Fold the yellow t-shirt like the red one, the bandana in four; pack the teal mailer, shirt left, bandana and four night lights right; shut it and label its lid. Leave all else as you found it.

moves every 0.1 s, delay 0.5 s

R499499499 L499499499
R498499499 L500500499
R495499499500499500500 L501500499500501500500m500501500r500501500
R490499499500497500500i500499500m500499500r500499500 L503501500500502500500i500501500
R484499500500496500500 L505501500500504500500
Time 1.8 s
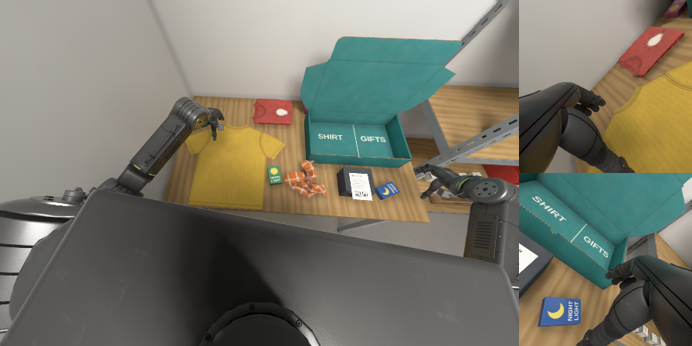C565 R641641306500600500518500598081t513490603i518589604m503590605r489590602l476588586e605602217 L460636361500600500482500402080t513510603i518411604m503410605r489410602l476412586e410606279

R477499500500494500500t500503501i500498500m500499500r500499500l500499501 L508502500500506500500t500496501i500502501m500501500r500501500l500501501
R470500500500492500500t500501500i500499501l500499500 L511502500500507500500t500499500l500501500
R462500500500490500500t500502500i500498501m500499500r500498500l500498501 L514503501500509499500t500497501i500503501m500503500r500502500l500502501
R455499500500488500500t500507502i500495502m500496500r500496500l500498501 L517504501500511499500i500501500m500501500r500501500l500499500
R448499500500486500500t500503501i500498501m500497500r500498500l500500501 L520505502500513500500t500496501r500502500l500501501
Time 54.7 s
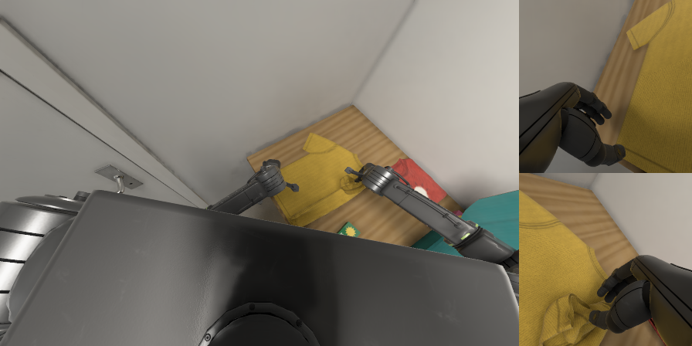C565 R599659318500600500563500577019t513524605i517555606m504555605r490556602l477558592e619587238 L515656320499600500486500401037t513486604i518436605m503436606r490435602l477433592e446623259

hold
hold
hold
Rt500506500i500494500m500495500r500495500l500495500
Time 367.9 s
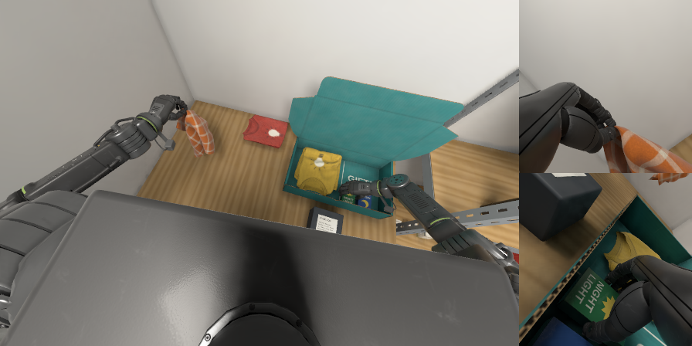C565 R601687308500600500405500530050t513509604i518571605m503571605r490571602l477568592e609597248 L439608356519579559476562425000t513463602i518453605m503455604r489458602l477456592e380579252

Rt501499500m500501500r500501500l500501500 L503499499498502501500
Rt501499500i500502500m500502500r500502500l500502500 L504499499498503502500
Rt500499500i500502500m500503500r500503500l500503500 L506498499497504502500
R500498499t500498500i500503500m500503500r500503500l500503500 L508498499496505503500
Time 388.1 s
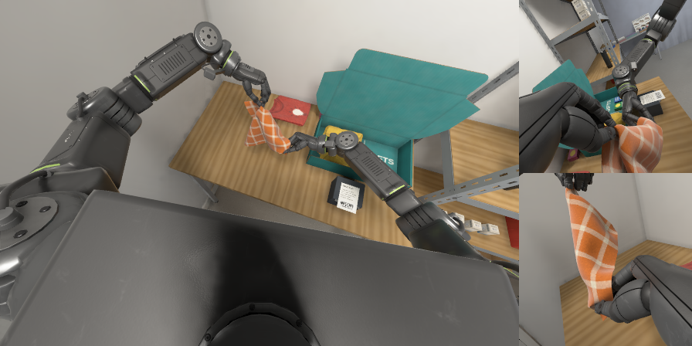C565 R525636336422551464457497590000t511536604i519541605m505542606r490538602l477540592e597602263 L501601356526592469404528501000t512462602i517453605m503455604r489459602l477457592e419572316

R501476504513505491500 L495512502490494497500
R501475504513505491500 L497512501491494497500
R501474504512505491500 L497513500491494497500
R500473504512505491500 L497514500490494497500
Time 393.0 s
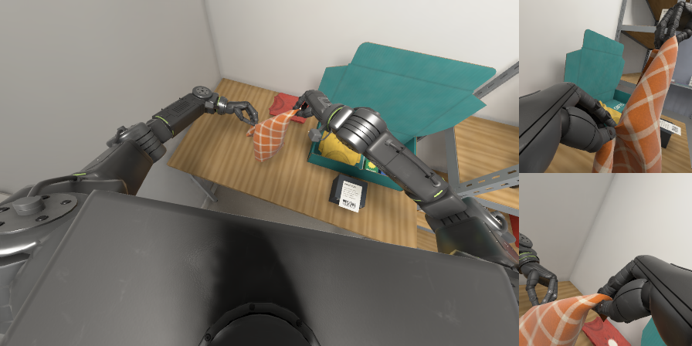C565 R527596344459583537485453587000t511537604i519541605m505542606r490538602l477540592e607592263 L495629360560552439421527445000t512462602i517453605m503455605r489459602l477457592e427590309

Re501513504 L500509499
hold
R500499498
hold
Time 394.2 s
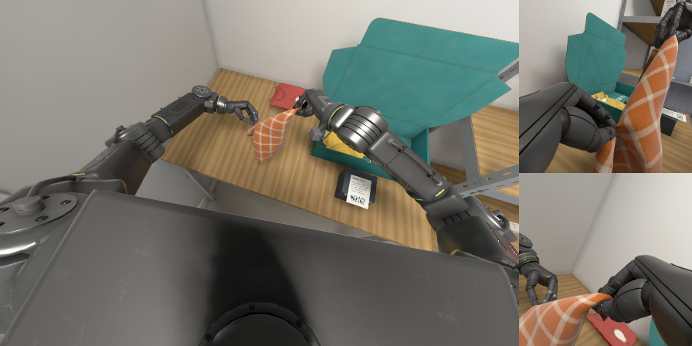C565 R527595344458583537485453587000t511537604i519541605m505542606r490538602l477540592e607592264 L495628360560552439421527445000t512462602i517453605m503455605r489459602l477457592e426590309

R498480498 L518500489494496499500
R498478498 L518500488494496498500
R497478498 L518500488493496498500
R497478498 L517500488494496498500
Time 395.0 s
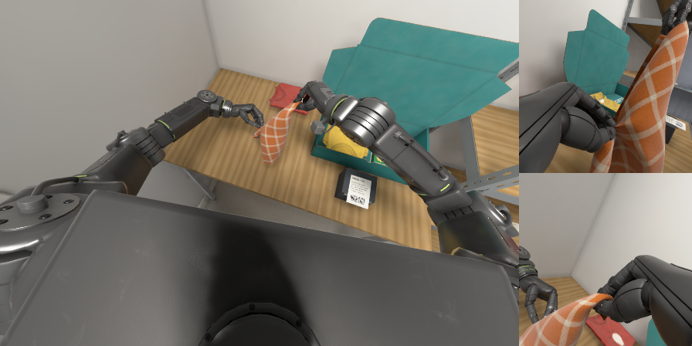C565 R527589343459583537485454587000t511537604i519541605m505542606r490538602l477540592e607590267 L501628356563546438424524440000t512462602i517453605m503454605r489459602l477457592e425593307

Lt500523502i500483500m500483500r499475501l500478500
Lt500525502i500483500r501483499l501483499
Lt500516501m500490501r501491498
Lt500506500i500496500l501496499
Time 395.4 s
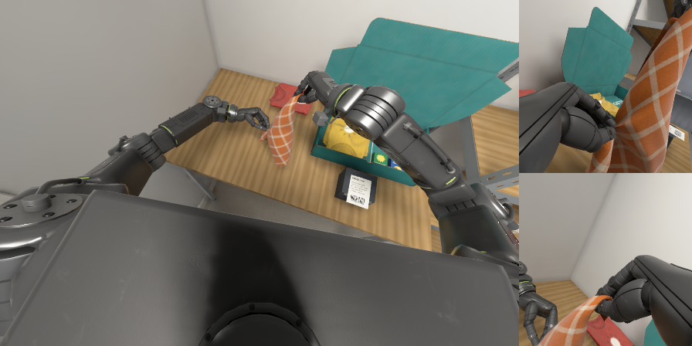C565 R526583343459583537485453587000t511537604i519541605m505542606r490538602l477540592e607587270 L507628353566541437426521436000t512462602i517453605m503454605r489459602l477457592e425595305

hold
hold
hold
hold
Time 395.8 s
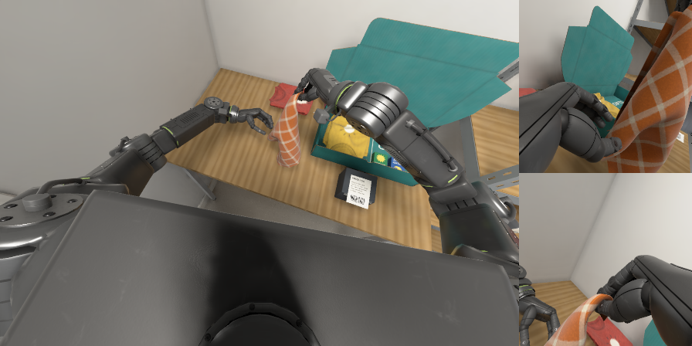C565 R526581343458583537485453587000t511537604i519541605m505542606r490538602l477540592e607587270 L507628353567540437427520435029t513481604i517438605m503439605r489436603l476436593e426595305

L498500499499499500500
L496501499
L492504500496498499500
L488506500495497499500m500499500r500499500l500499500
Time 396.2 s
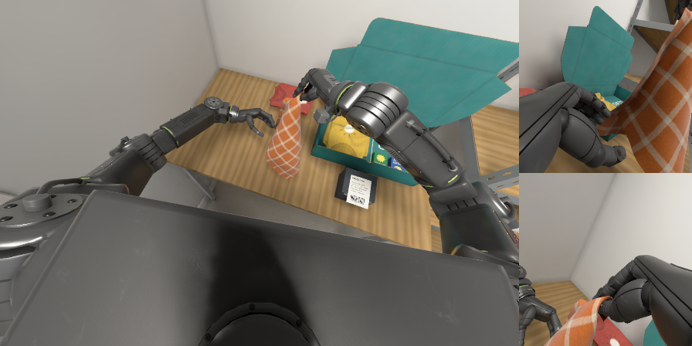C565 R526581343458583537485453587000t511537604i519541605m505542606r490538602l477540592e607587270 L507628353567540437427520435040t513487604i517434605m503435606r489434602l477432592e425595305

L484508501492495498500
L481509501491494498500t500501500i500499500
L479510501490494498500
L478510501491495498500m500499500
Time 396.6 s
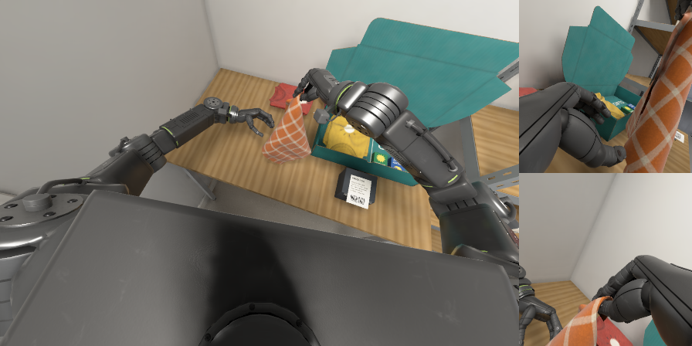C565 R526582343458583537485453587000t511537604i519541605m505542606r490538602l477540592e607587270 L507628353567540437427520434040t513487604i517434605m503435606r489434602l477432592e425595305

L478510501491495498500
L479511501491495498500t500501500r500499500l500499500
L479511500490494498500
L480510500490494498500i500499500
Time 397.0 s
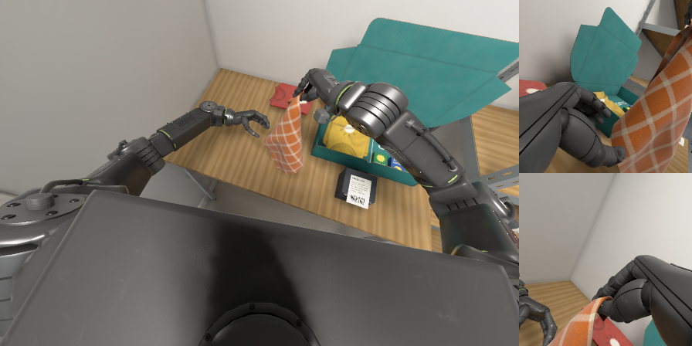C565 R526582343458583537485453587000t511537604i519541605m505542606r490538602l477540592e607587270 L502631354571533438431516430040t513487604i517434605m503434606r489433602l477432592e424596303

L481509500491495498500
L483507500492496498500
L488506500494497499500
L492505499496498499500
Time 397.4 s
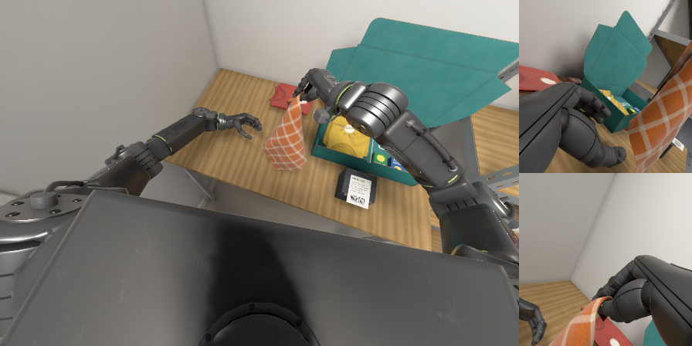C565 R526582343458583537485453587000t511537604i519541605m505542606r490538602l477540592e607587270 L495634354575525439435510424042t513488604i517433605m503433606r489433602l477431592e422598301

L496502499
L498500499499499500500
hold
L500499499
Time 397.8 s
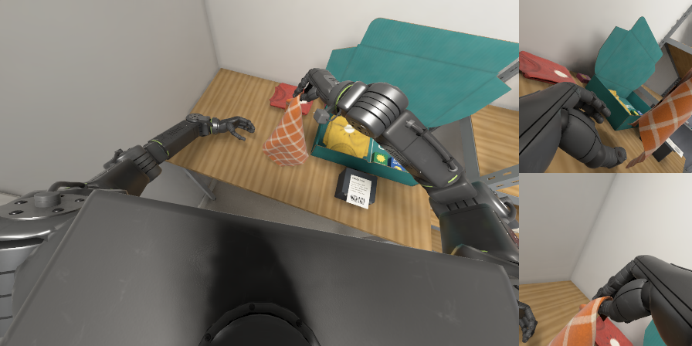C565 R526581343458583537485453587000t511537604i519541605m505542606r490538602l477540592e607587270 L489637355579517442440503420043t513488604i517433605m503433606r489433602l477431592e421599299

hold
hold
hold
hold
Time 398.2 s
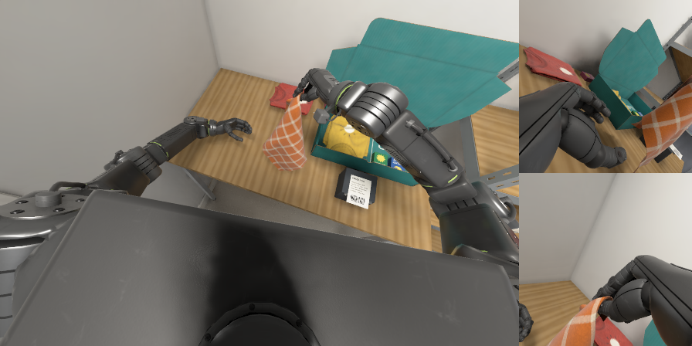C565 R526582343458583537485453587000t511537604i519541605m505542606r490538602l477540592e607587270 L487638355581514442442500419043t513489604i517433605m503433606r489433602l477431592e421600298

L501499498
hold
hold
hold
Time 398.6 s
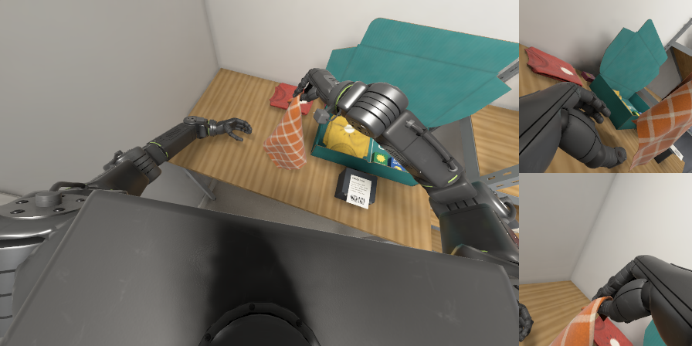C565 R526582343458583537485453587000t511537604i519541605m505542606r490538602l477540592e607587270 L487638355581514443442500418043t513489604i517433605m503433606r489433602l477431592e421600298

hold
hold
hold
hold
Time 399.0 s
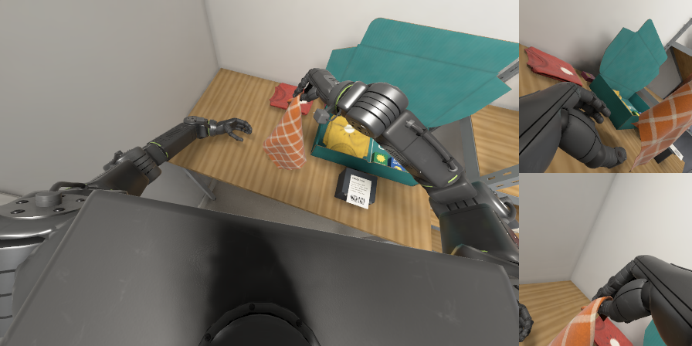C565 R526582343458583537485453587000t511537604i519541605m505542606r490538602l477540592e607587270 L487638355581514443442500418043t513489604i517433605m503433606r489433602l477431592e421600298

hold
hold
hold
hold
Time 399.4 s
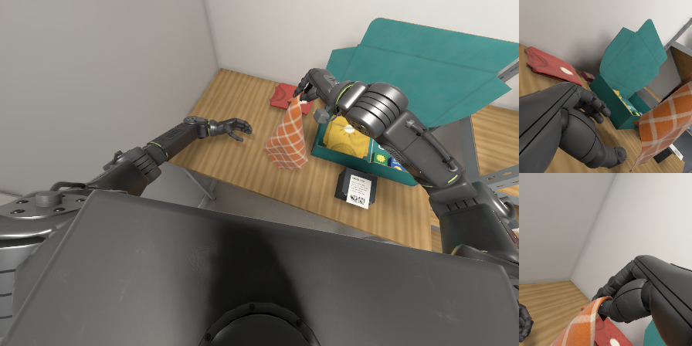C565 R526582343458583537485453587000t511537604i519541605m505542606r490538602l477540592e607587270 L487638355581514443442500418043t513489604i517433605m503433606r489433602l477431592e421600298

hold
hold
hold
hold
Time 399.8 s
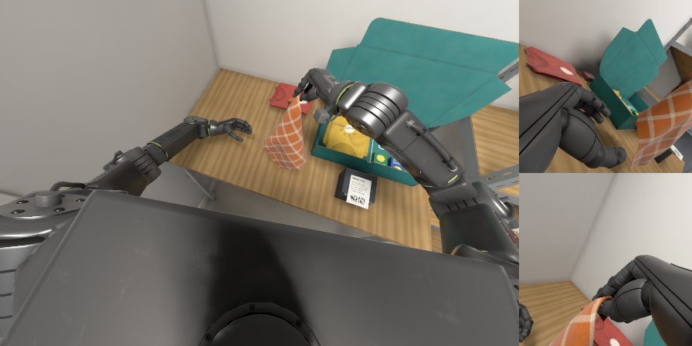C565 R526582343458583537485453587000t511537604i519541605m505542606r490538602l477540592e607587270 L487638355581514443442500418043t513489604i517433605m503433606r489433602l477431592e421600298

hold
hold
hold
hold
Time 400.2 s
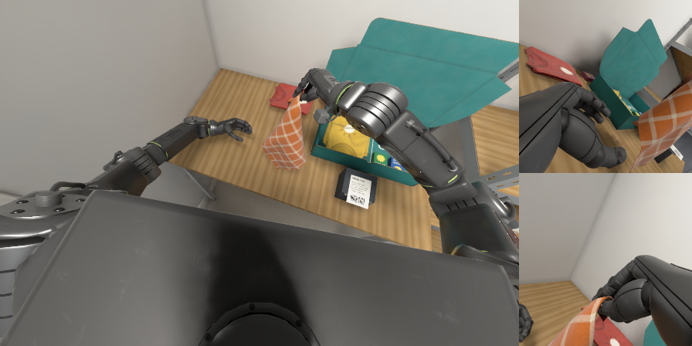C565 R526582343458583537485453587000t511537604i519541605m505542606r490538602l477540592e607587270 L487638355581514443442500418043t513489604i517433605m503433606r489433602l477431592e421600298

hold
hold
hold
hold
hold
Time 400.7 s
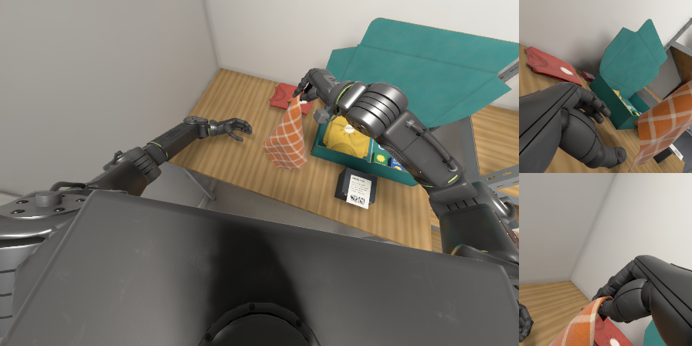C565 R526582343458583537485453587000t511537604i519541605m505542606r490538602l477540592e607587270 L487638355581514443442500418043t513489604i517433605m503433606r489433602l477431592e421600298

hold
R500499499501498499500
R500499499500496499500
R500498499500493498500
R500498499500491497500
R500497499500488496500
R500497499500486496500
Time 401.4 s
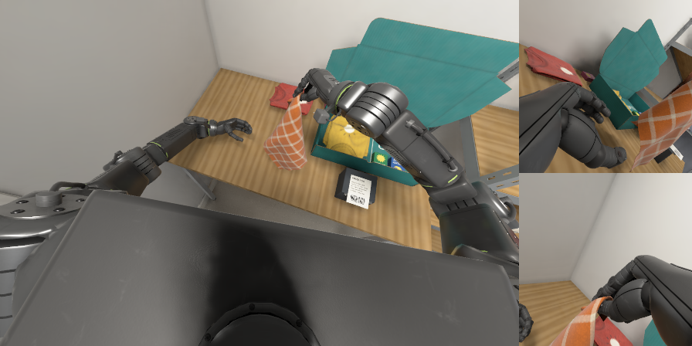C565 R526582343458583537485453587000t511537604i519541605m505542606r490538602l477540592e607587270 L487638355581514443442500418043t513489604i517433605m503433606r489433602l477431592e421600298

R501497500500485495500
R501497500500484495500
R501497500500483495500
R500497500500483495500 L500499499
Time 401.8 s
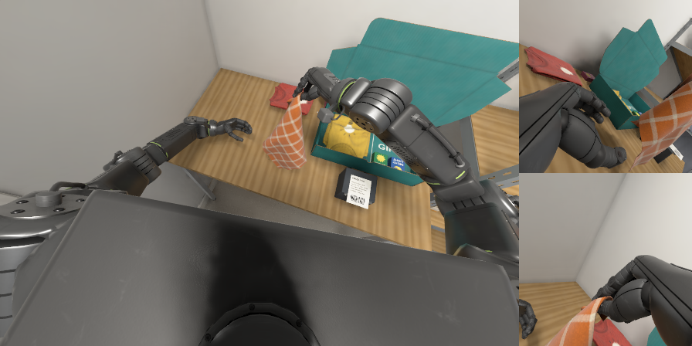C565 R526581343458584534476454585000t511537604i519541605m505542606r490538602l477540592e608585270 L487638355581514443442500418043t513489604i517433605m503433606r489433602l477431592e421600298

R500497499499483495500
R500497500499484495500
R500497500499484495500
R500496500500484495500e498488510
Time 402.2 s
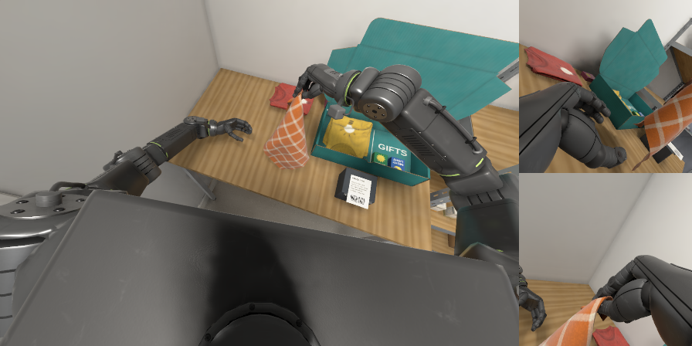C565 R526581343458587526459456580000t511537604i519541605m505542606r490538602l477540592e611579271 L487638355581514443442500418043t513489604i517433605m503433606r489433602l477431592e421600298

R499496499500483495500
R499497499500483495500
R499497499500483496500
R500497500500484496500
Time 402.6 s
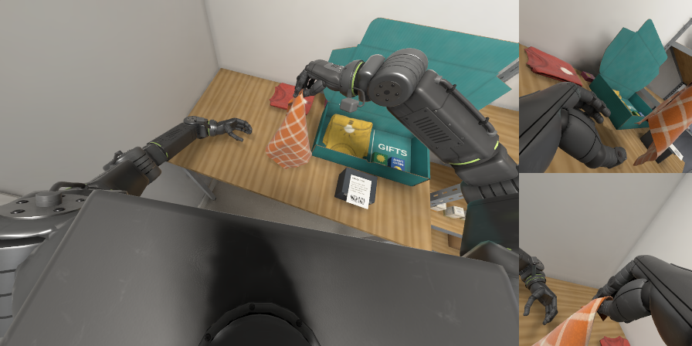C565 R526580343459589517442459571000t511537604i519541605m505542606r490538602l477540592e612574273 L487638355581514443442500418043t513489604i517433605m503433606r489433602l477431592e421600298

R499497499500486496500
R499498499500488496500
R499498499500490496500t505522489
R500498499500493497500
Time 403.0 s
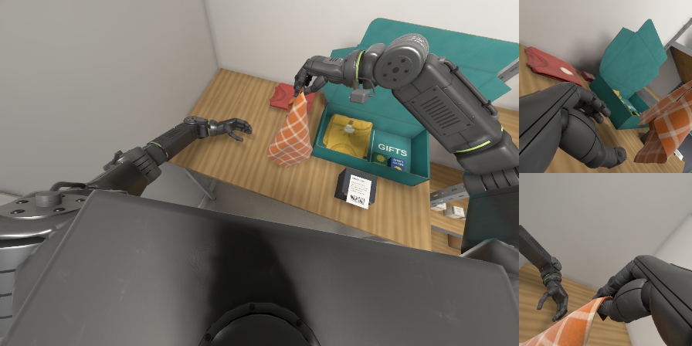C565 R526580343461592509427463558000t511537604i519541605m505542606r490538602l477540592e611571277 L487638355581514443442500418043t513489604i517433605m503433606r489433602l477431592e421600298

R500498499500495498500
hold
hold
hold
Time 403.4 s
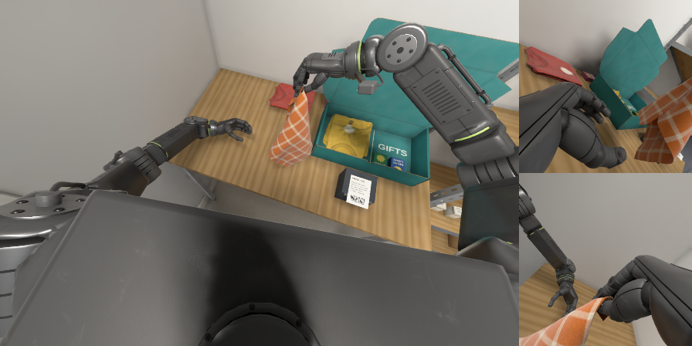C565 R526579343464593503417467545000t511537604i519541605m505542606r490538602l477540592e609570280 L487638355581514443442500418043t513489604i517433605m503433606r489433602l477431592e421600298

hold
hold
hold
hold
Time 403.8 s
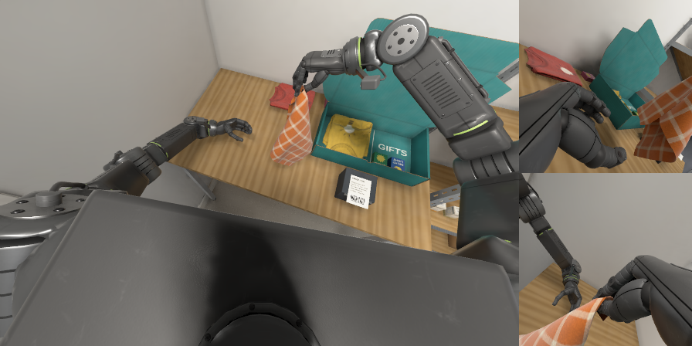C565 R526579343466594501414469540000t511537604i519541605m505542606r490538602l477540592e607569282 L487639355581514443442500418043t513489604i517433605m503433606r489433602l477431592e421600298

hold
hold
hold
hold
hold
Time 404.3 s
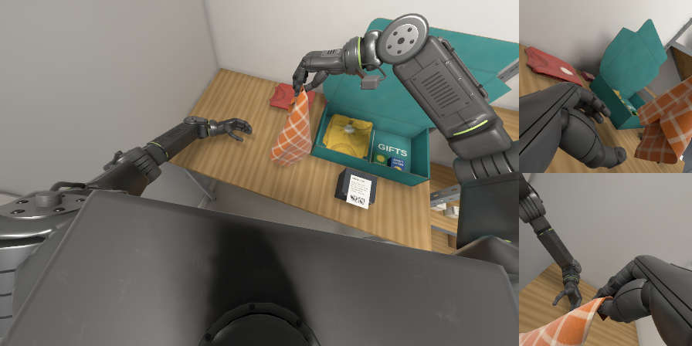C565 R526579343466594501414469540000t511537604i519541605m505542606r490538602l477540592e607569282 L487638355581514443442500418043t513489604i517433605m503433606r489433602l477431592e421600298

hold
hold
hold
hold
hold
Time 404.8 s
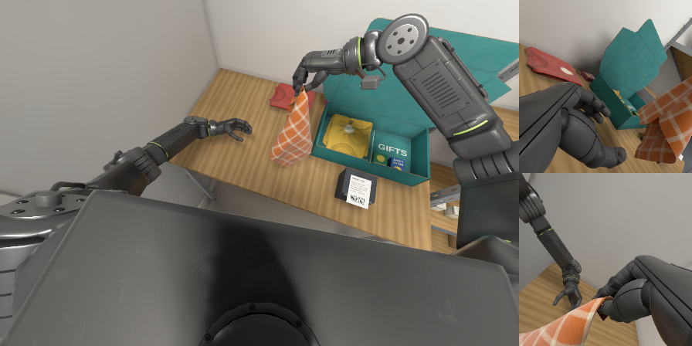C565 R526579343466594501414469541000t511537604i519541605m505542606r490538602l477540592e607569282 L487638355581514443442500418043t513489604i517433605m503433606r489433602l477431592e421600298

L501499498500499500500
L502499498500498499500
L504499497500496499500e500508491
L506499496500493499500i500501500e498512486
L509500494499490498500e497515479
L510500494499488498500t500499500i501500500m500501500r500501500l500501500e497515476
L511500493499487497500i500501500e497515476
L511500493500487497500l500501500e497514476
L512500493499487497500t500495500i500503500m500502500e500515476
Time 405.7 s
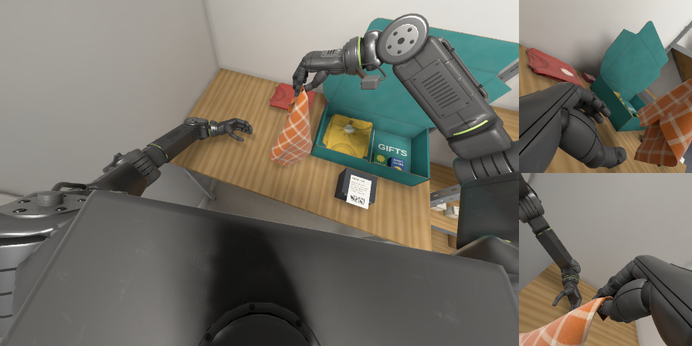C565 R526579343466594501414469541000t511537604i519541605m505542606r490538602l477540592e607569282 L488638355583513445445500417043t513489604i517433605m503433606r489433602l477431592e421600297

L512500493499486497500t500499500i500501500m500501500r500501500l500501500e503516474
L512500494499486497500e505515474
L511500493499486497500t500501500i500501500r500501500l500501500
L512500493499487498500i500501500
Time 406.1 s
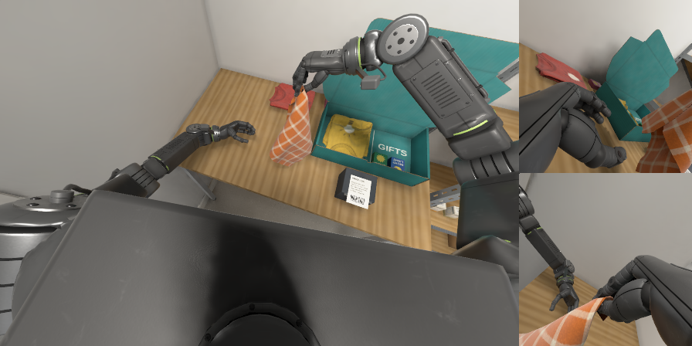C565 R526579343466594501414469540000t511537604i519541605m505542606r490538602l477540592e607569283 L491639354589511456456500410041t513488604i518433605m503434606r489433602l477432592e419605289

L512500493499487498500m500501500r500501500l500501500
L511500494500488498500t500499500
L509500495500490497500
L507500496500492498500
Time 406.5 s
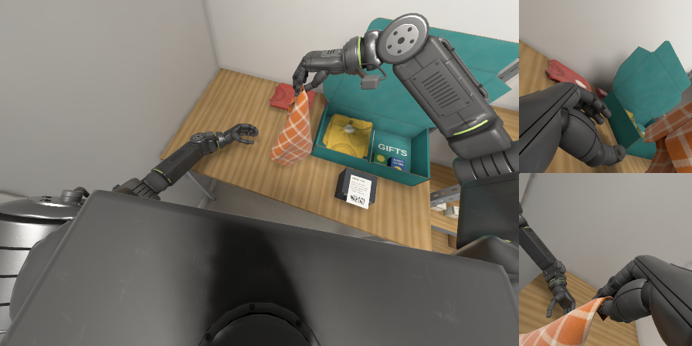C565 R526579343466594501414469540000t511537604i519541605m505542606r490538602l477540592e607569283 L495639352595508469469501405038t513486604i518435605m503435606r489434602l477432592e419610280

L505500497
hold
L501500498500499500500
hold
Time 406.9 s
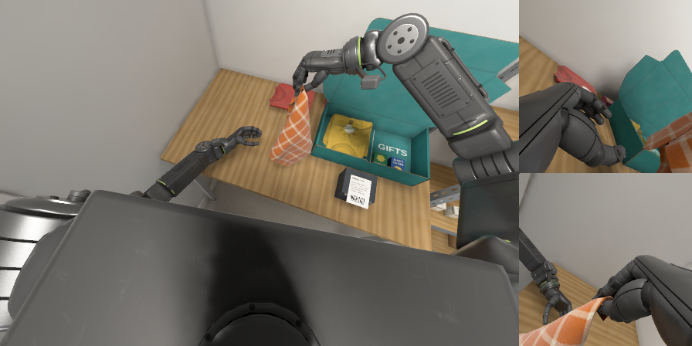C565 R526579344466594501414469540000t511537604i519541605m505542606r490538602l477540592e607569283 L499639351599505485485500401037t513486604i518436605m503436606r489435602l477433592e420614273

hold
hold
L500499498500500499500
L501499498500499499500r500501500
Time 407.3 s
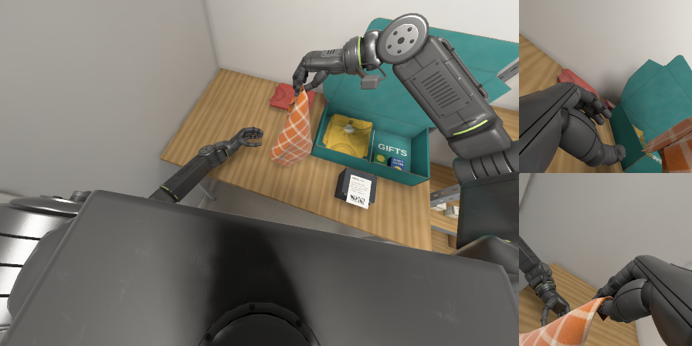C565 R526579344466594501414469541000t511537604i519541605m505542606r490538602l477540592e607569283 L501639351599504490490500400037t513486604i518436605m503436606r489435602l477433592e422616269

L502500496500498498500
L504500495500497498500m500501500l500501500
L506500493500496497500t500499500i500501500
L508501492500495496500
L510501491500494495500
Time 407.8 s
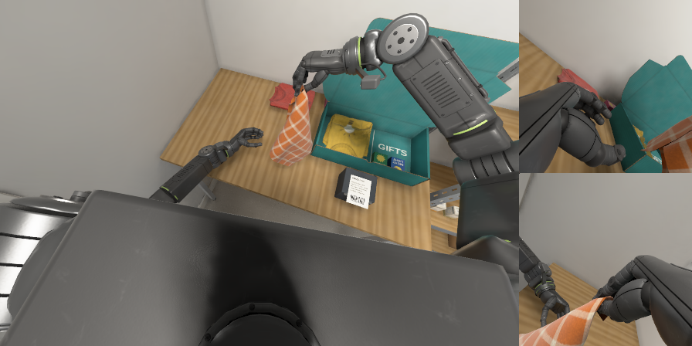C565 R526579344466594501414469541000t511537604i519541605m505542606r490538602l477540592e607569283 L501639350599504491491500400037t513486604i518436605m503436606r489435602l477433592e422616269

L512501491500493495500r500501500l500501500
L513501491500493495500
L514501491500493495500m500501500
L515501492500494495500t500499500i500501500
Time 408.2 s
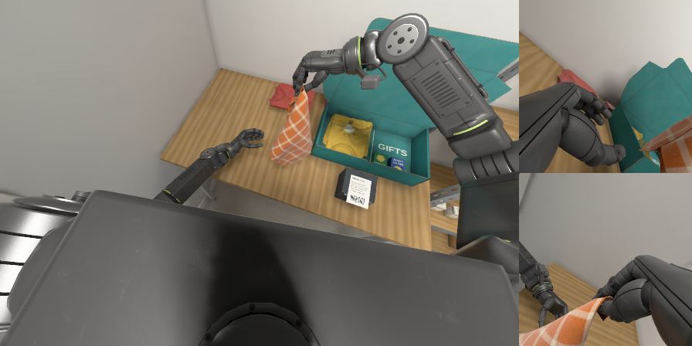C565 R526579344466594501414469541000t511537604i519541605m505542606r490538602l477540592e607569283 L502639349600501494494500400036t513485604i518436605m503437606r489436602l477434592e424617266

L515500492500494495500i500501500r500501500
L515500492500494495500
L516500492500494495500t500498500i500502500m500501500r500502500l500502500
L518499494t500496500i500502500m500502500r500501500
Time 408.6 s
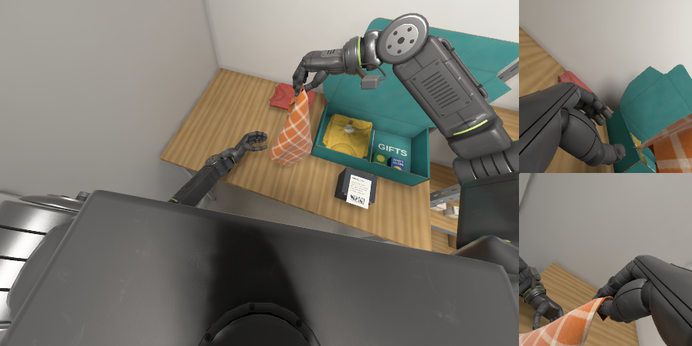C565 R526579344466594501414469541000t511537604i519541605m505542606r490538602l477540592e607569283 L506639347600496501501500400035t513485604i518437605m503437606r489436602l477435592e430620260

L520498497t500498500r500501500l500502500
L521497500t500497500i500502500r500501500
L521497502t499500500i500501500l500501500e512500507
L519496503
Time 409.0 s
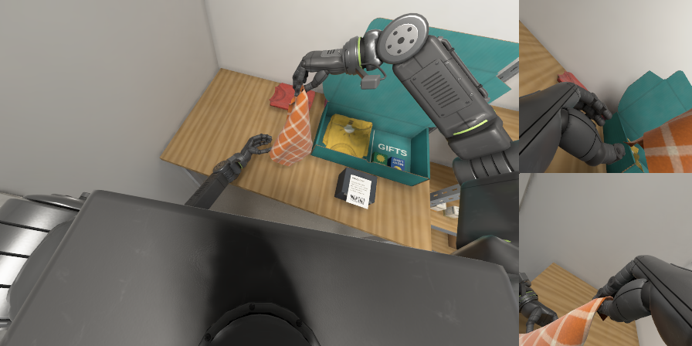C565 R526579344466594501414469541000t511537604i519541605m505542606r490538602l477540592e607569283 L511639345599490508508500400034t513484604i518437605m503438606r489437602l477435592e438622255

L516496502
L511497502
L508497501
hold
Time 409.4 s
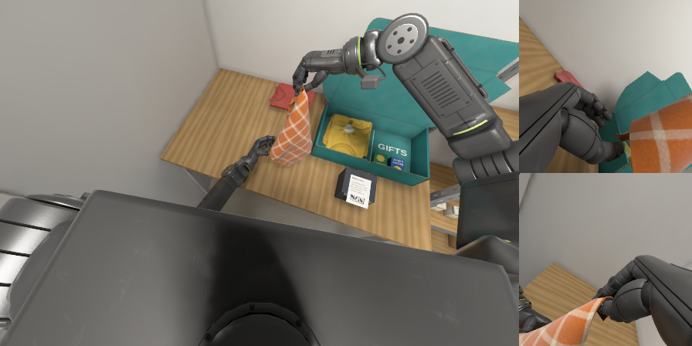C565 R526579344466594501414469541000t511537604i519541605m505542606r490538602l477540592e607569283 L517639344599487511512500401029t513481604i518440605m503440605r489439602l477437592e446623253

hold
hold
hold
hold
